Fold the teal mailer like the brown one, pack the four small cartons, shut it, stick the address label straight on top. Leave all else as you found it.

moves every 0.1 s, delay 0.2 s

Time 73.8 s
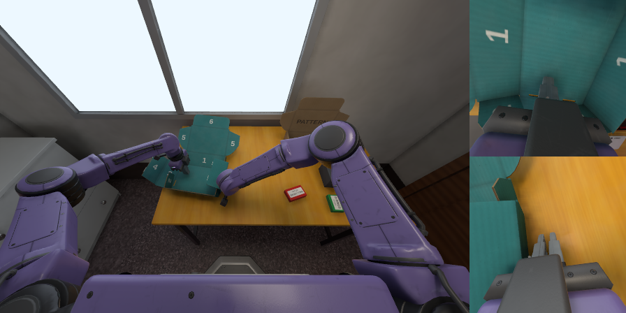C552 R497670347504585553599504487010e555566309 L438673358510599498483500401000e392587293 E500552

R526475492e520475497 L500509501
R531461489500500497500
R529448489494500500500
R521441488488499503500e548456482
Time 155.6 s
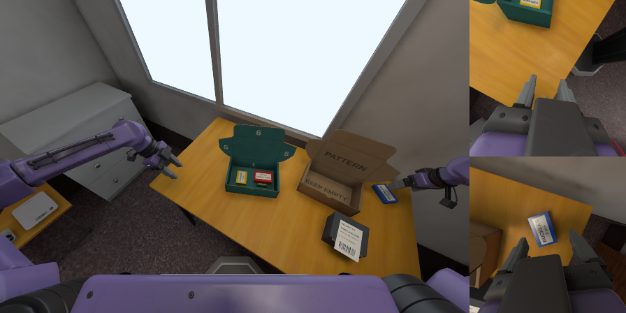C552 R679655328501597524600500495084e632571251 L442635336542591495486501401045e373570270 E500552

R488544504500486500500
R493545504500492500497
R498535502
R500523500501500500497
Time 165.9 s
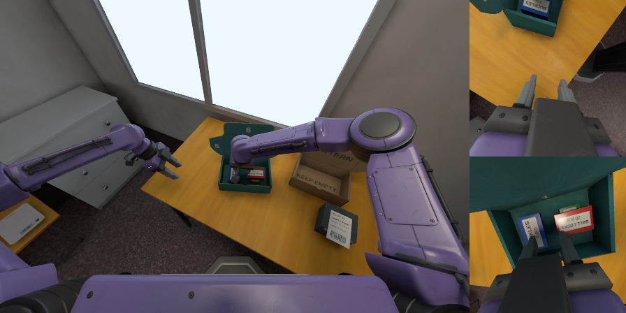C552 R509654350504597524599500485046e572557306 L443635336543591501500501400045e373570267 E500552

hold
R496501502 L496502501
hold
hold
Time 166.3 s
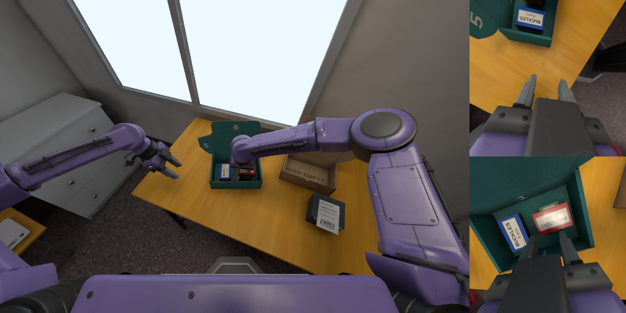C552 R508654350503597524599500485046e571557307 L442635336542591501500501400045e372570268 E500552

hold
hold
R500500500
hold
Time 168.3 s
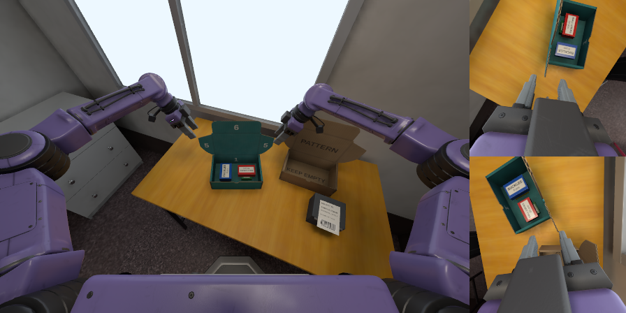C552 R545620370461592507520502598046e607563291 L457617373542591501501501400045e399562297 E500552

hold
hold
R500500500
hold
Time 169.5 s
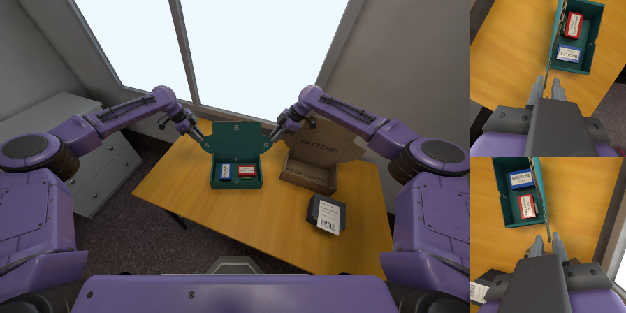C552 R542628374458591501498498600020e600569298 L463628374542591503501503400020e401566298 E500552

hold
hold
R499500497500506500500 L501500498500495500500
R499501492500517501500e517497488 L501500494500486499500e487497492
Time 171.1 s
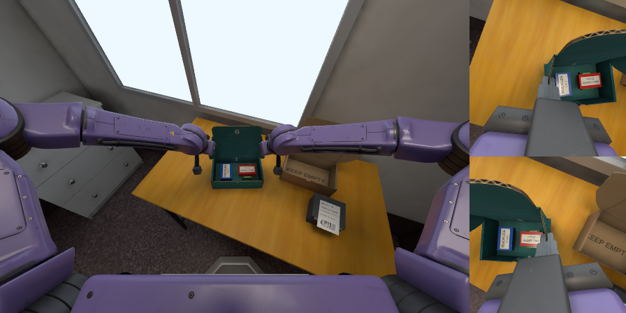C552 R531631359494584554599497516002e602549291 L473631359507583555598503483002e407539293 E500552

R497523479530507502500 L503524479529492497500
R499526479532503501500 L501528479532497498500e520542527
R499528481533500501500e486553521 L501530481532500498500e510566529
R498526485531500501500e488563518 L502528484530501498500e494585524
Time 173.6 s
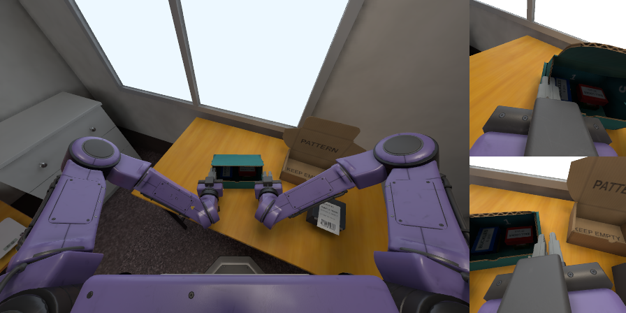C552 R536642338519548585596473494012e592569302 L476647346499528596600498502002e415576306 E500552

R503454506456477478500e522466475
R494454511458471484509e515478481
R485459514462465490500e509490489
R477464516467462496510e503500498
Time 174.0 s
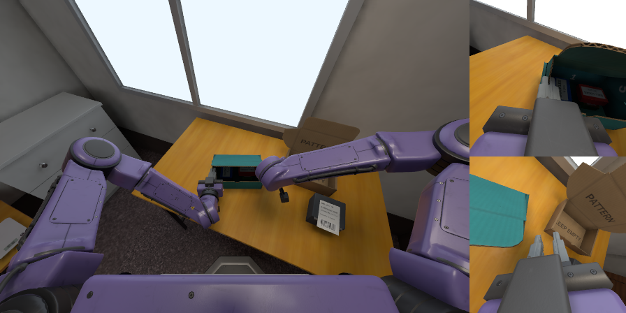C552 R540628339528578557580449531032e600553294 L476648346499528596600498502002e415576306 E500552

R468472516475459501500e498508505
R462479516483457504509e494513509
R457488514491458505500e492518512
R454495513498460505507
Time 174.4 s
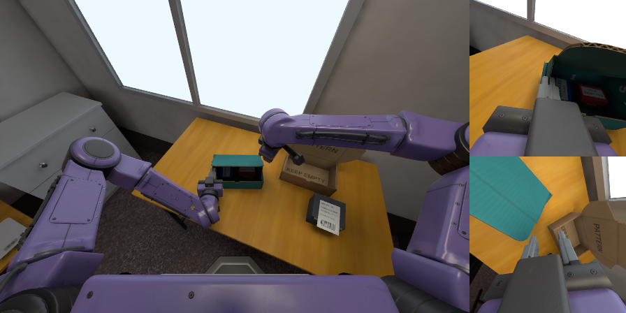C552 R532616344512594533553466578051e602552292 L476648346499528596600498502002e415576306 E500552

R453502509505465503500
R453507505511471500500
R459510498517483493500e474502515
R466511492519493488500e465492515
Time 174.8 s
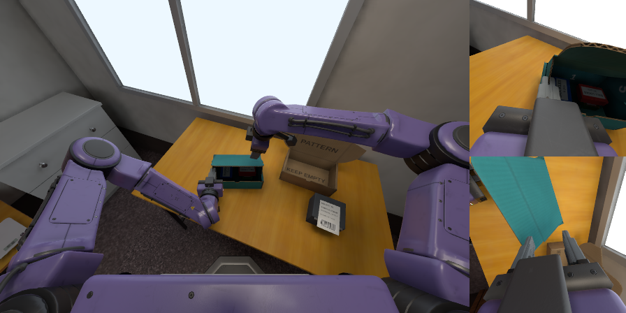C552 R519614348494595531518471594058e598557297 L476647346499528596600498502002e415576306 E500552

R478515485516500489500e469492512
R489520482509501494503e481498507
R497527483e493505504
R500531486e497511504
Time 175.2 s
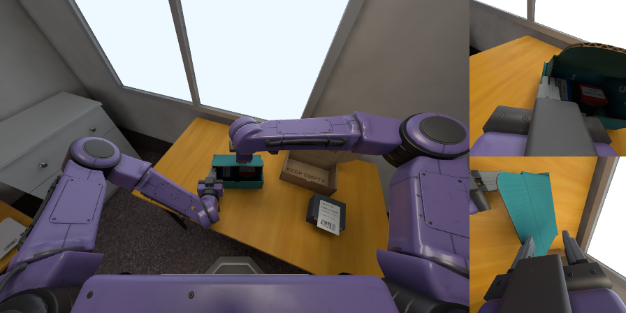C552 R506619345500587549501452587058e588556302 L476647346499528596600498502002e416576306 E500552

R501532493e496516505
R500531498
R500526502
R500520503
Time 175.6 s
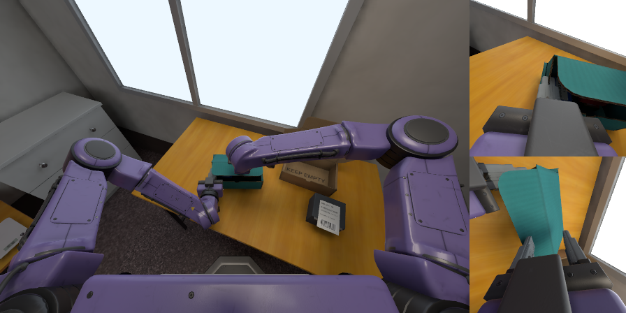C552 R506628341500586550501450586060e586559303 L476648346499527596600498502002e415577306 E500552

R501507500
R501494496
R500485494
R500482495e502491497
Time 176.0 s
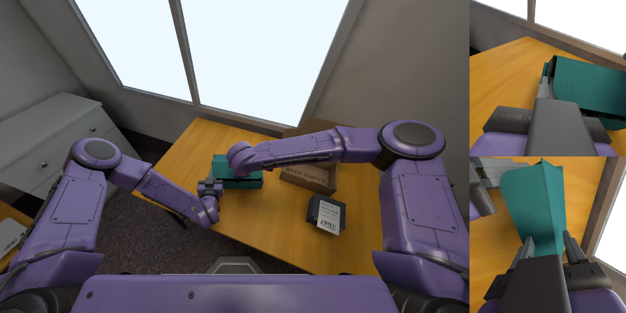C552 R506633342500587550501450586060e585562304 L476648346499527596600498502002e416577306 E500552

R500486498e502495498
hold
hold
hold
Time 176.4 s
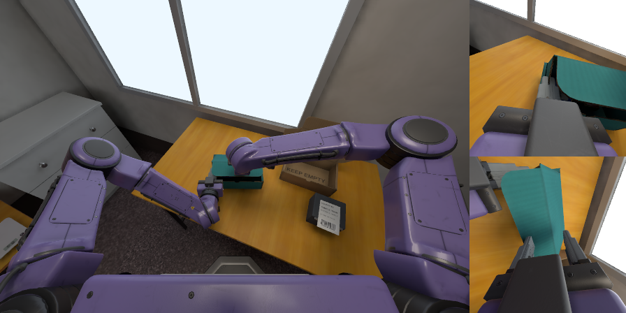C552 R506627341500587550501450587061e586559303 L476647346499528596600497502002e415576306 E500552

hold
L500500500501500500514
hold
hold
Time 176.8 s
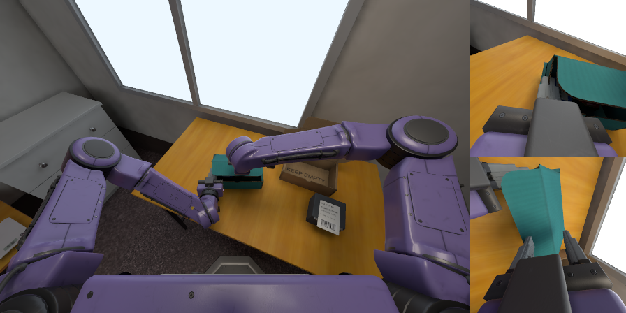C552 R506627341500587550501450587061e586559303 L476647346499528596600497502006e415576306 E500552

hold
L500499495
L501496487500501500500e494504498
L498496481494501504494e490497497
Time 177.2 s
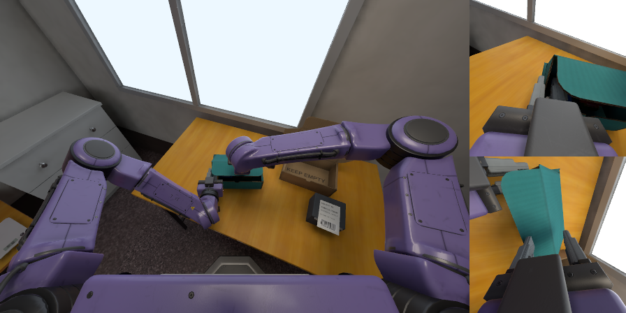C552 R506627341500587550501450587061e586559303 L476647346499527596600497502016e415576306 E500552

L489498482482502512500e487473495
L480499488470505518500e481448489
L476498497462511520500
L478495504458517518497
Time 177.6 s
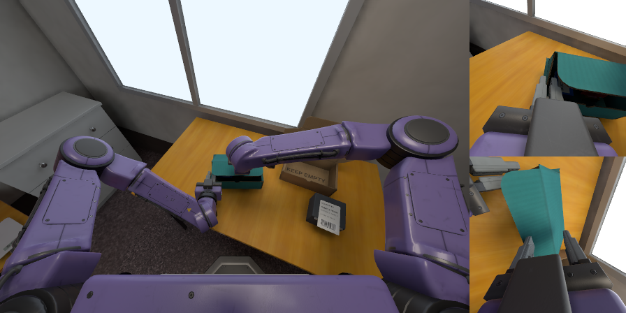C552 R506627341500587550501450587061e586559303 L474646341498538592600505500010e413575305 E500552

L484492513458522513500
L491489519461525508495e494436469
L498488524468525502500e508449478
L503487527475524499500e515464488
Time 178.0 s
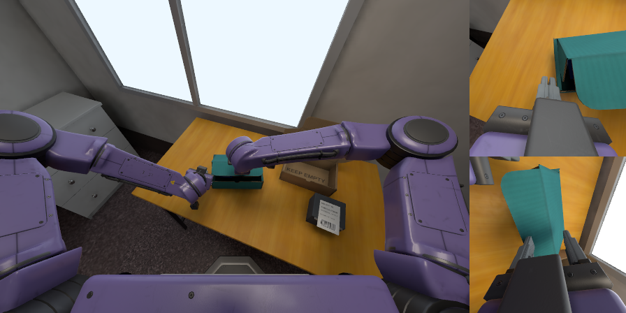C552 R506627341500587550501450587061e586559303 L466646342501576565594521474000e404551297 E500552

L506488531480523497500
L511491538482527496500
L516495543483532493500
L522501547487536491500
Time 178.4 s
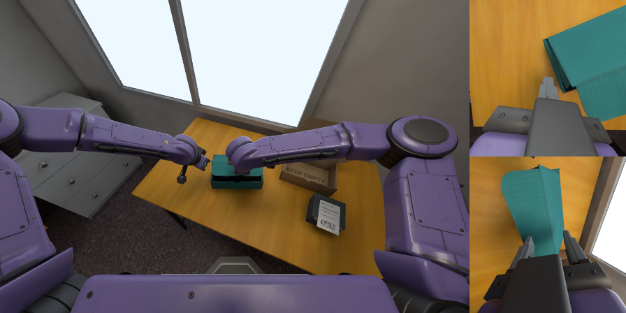C552 R506627341500587550501450587061e586559303 L466643350513591539585511448000e407538292 E500552

L528505549492537489500
L535511548499537490500
L541517545504536491500
L544526536507534495500
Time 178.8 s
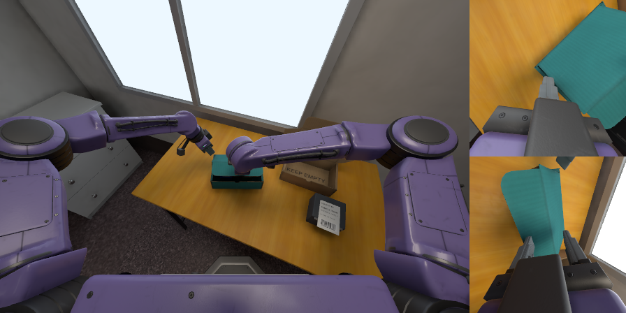C552 R506627341500587550501450587061e587559303 L475642368533593513554492416000e406556299 E500552

L546532527509532498500
L544540512507528504500
L541543499505524509500
L529534491503516509500
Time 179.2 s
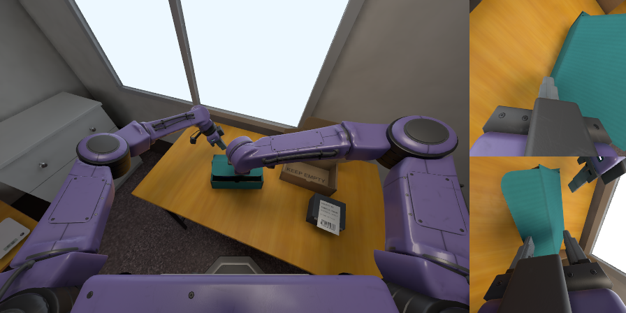C552 R506627341500587550501450587061e586559303 L489650380542591503517496401000e423575308 E500552

L516518490
L505506493501503503500
hold
hold
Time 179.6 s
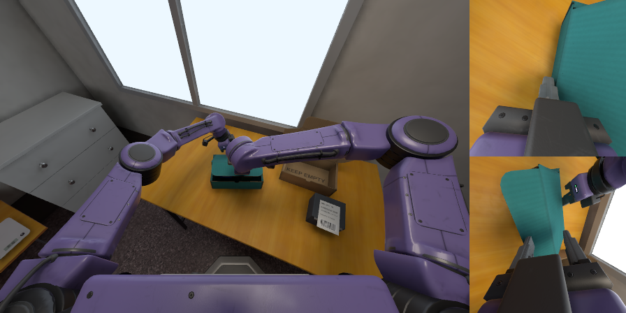C552 R505627341500587550501450587061e586559303 L498661378535594499499500400000e439584309 E500552

hold
hold
hold
R501506500500501500500
R502512500
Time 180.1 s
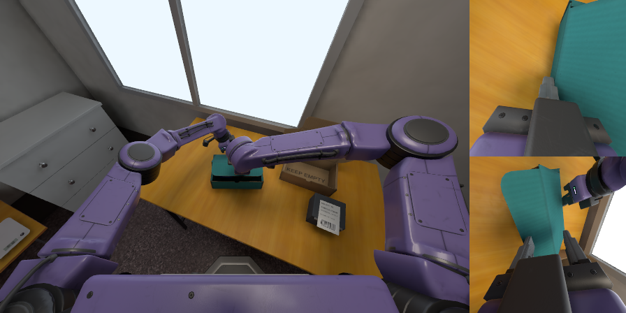C552 R506627341500587550501450587061e586559303 L498661378534594499499500400000e439583309 E500552

R503518503
R502521506500501500500
R502522509e496515504
R501522510 Le498503499
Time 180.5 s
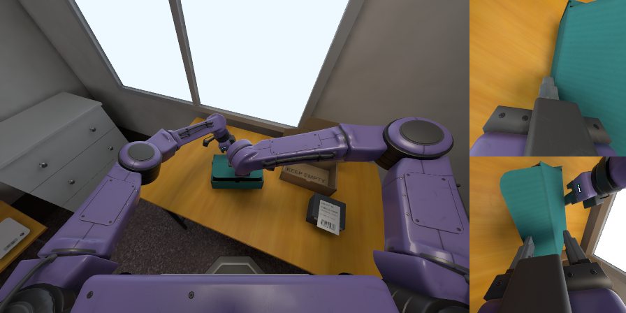C552 R506631341501587549501451587061e586560304 L498661378534594499499500400000e440583309 E500552

R501520510
R501519510
R501517510
R501515510501500499500
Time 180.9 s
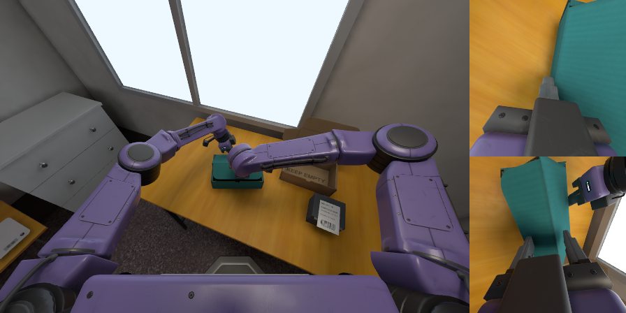C552 R506638344501587549502451587061e585565305 L498661378534594500499500400000e439584309 E500552

R501514510
R501514509501500499493
R501516505
R500517500501500500491e499511501
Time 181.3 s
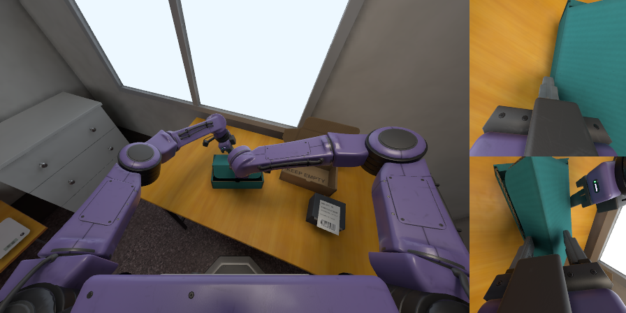C552 R507643347501587549502451587061e584568305 L498661378534594500499500400000e439584309 E500552

R500519496e500513501
R500518493499500500511
R500511491492500500500
R500505489485500500518
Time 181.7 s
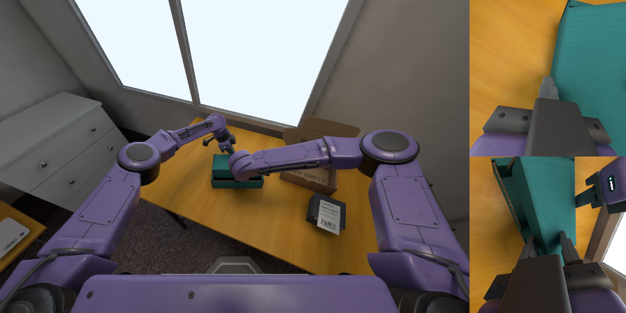C552 R507647347501587550501450587047e583570306 L498660378534594500499500400000e439584309 E500552

R500501486479501501500
R499503484478501501500
R499509485482500501500e498507501
R499514488488500501500e497511501
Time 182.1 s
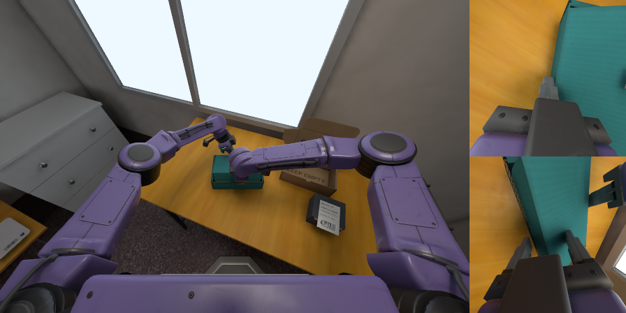C552 R507651342501594534502466594070e583571306 L498661378534594499499500400000e439584309 E500552

R499518492493500500500e499513501
R500519495
R500518497
R500517498
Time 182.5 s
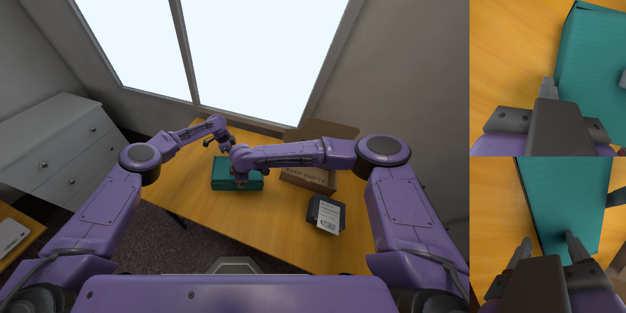C552 R506655339501598521502479598070e583574306 L498661378534594499499500400000e439584309 E500552

R500512499
hold
hold
hold
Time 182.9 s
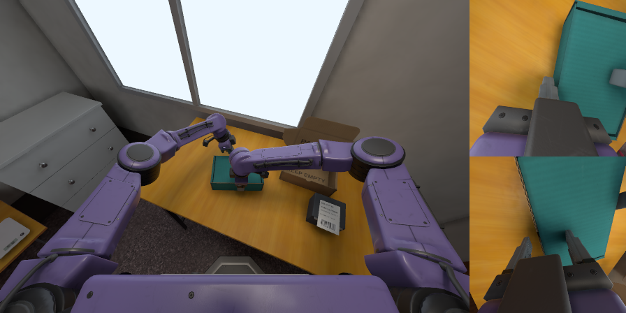C552 R506659339501598522502478598070e582576307 L498660378534594499499500400000e439584309 E500552

R500496499 L500491504
R500486498 L500480506
R500476497e506487498 L500469510
R500469497500500500466e505484498 L496466509
R500470497e505486498 L478468506500498502500
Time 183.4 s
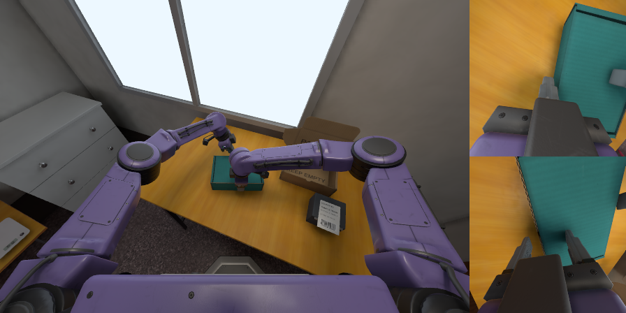C552 R506658338501598521502479598070e582575306 L498658378534594499499500400000e439583309 E500552

R500475499 L457474502499495504500
R499484500 L439484499499493506500
R499493500499500500500 L430492497498491507500e452481494
L427497497498491508500e455486491
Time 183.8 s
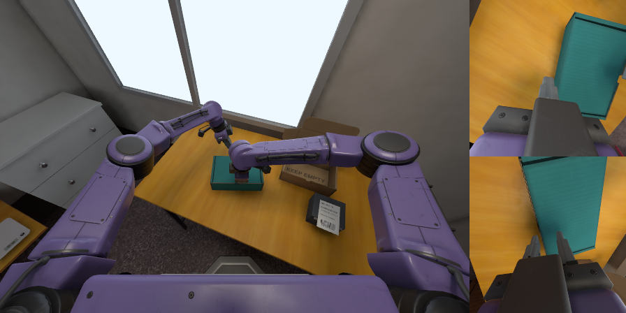C552 R506648337501598521502479598036e583570306 L492648381532595500501500400000e434576310 E500552

L427498497498491509500e460489490
L427499497498491509500e464490489
L427499497498490509500e468491489
L426499497498490509500e471493489
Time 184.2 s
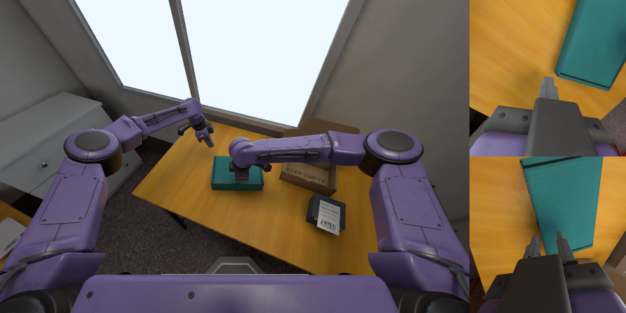C552 R506646337501598520502480598036e584570305 L468645380524597501511499401000e419571307 E500552

L427499497498490509500e474493488
L427499497498491509500e476496488
L429500497498491509500e479497488
L439500498498491509500e486499492
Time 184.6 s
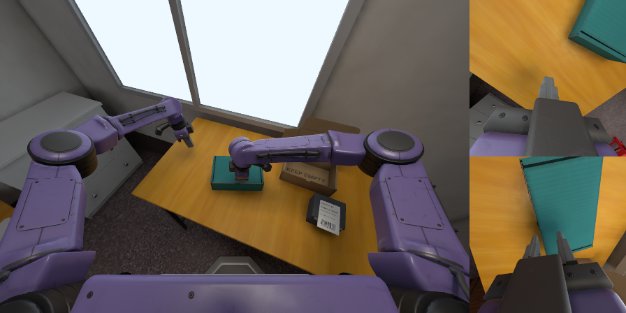C552 R506646337501598520502480598036e584569305 L443645379513599502523499403000e408567303 E500552

L453499498498491509500
L472499499
L488499499500496504500
L497500500
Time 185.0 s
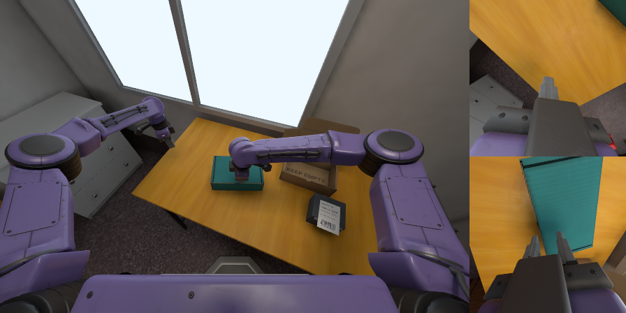C552 R506646337501598520502480598036e584569305 L421645379503600500534499406000e402567300 E500552

hold
L500500500500500500500
hold
B498500496
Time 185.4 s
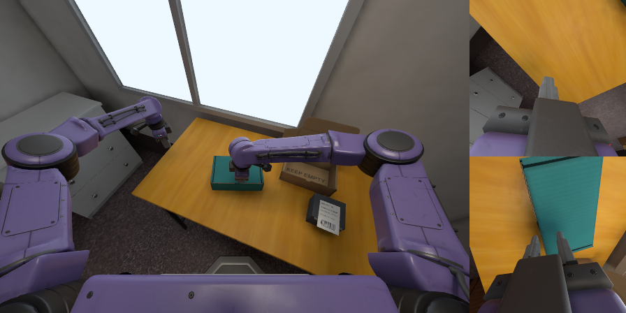C552 R506646337501598520502480598036e584569305 L418645379500600500537500407000e402566299 E500552

B491500485
R500499499 B482501467
R502498497 L502498498 B473501450
L504497498 B466502438
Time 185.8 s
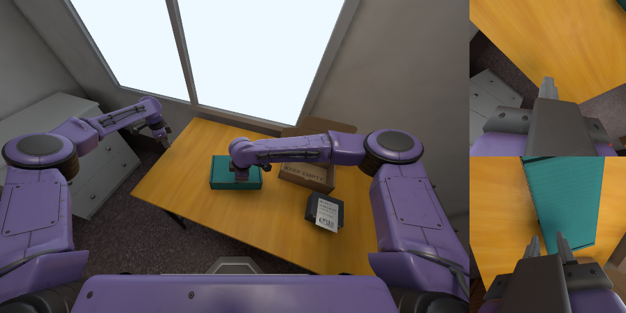C552 R507647337501598520502480598036e584569306 L418645378500600500537500407000e401566298 E500552

B461502431
R501499499 L502499500500501500500 B460503428
B462503432
L500500500 B466502440
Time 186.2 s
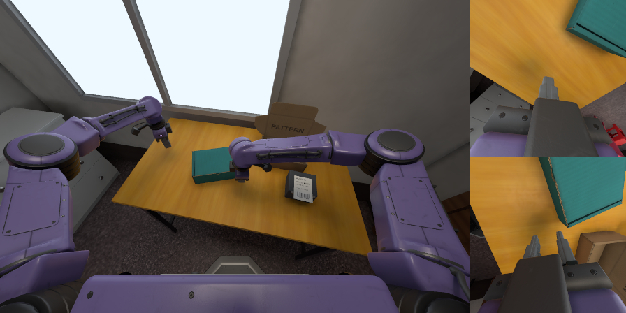C552 R506646337501598520502480598036e581569310 L418645379500600500537500407000e400566299 E500552

B473502453
L498501500 B482501467
R498501502 B491501485
L496502501500499500500
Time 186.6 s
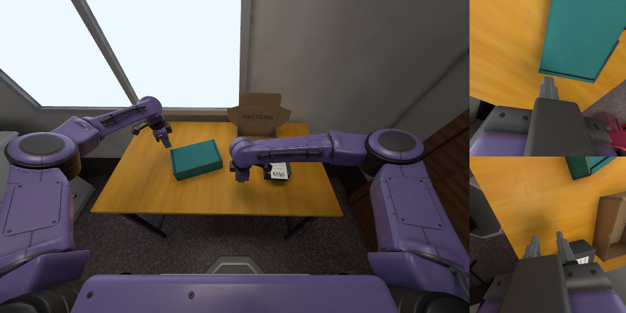C552 R506646337501598521502479598036e584569306 L418644379500600500536500407000e402566300 E500552

R497501502
L498501500
hold
hold
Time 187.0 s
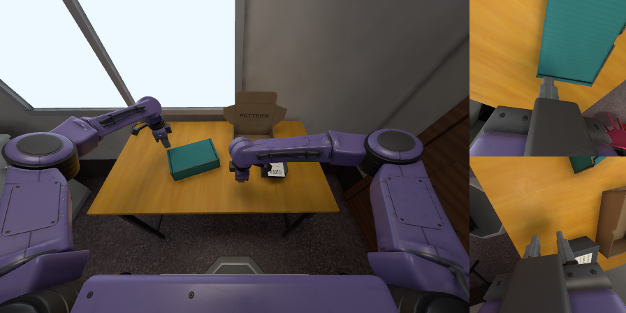C552 R507646337501598520502480598036e585569305 L418645378500600500537500407000e402566299 E500552

hold
hold
hold
hold
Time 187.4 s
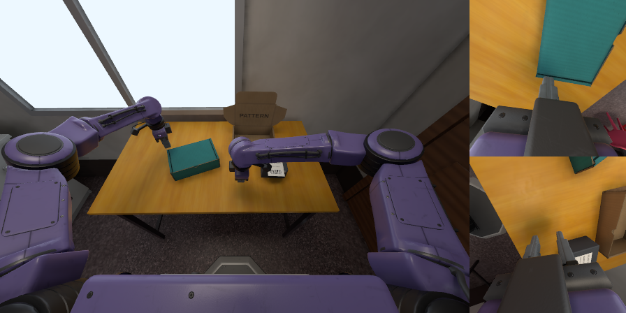C552 R506646337501598520502480598036e584569306 L418645378500600500537500407000e402566299 E500552

hold
R523502500509500500500 B500500500
R545504501519501499500e543499482 L501501500
R563505501526501499500e556501473
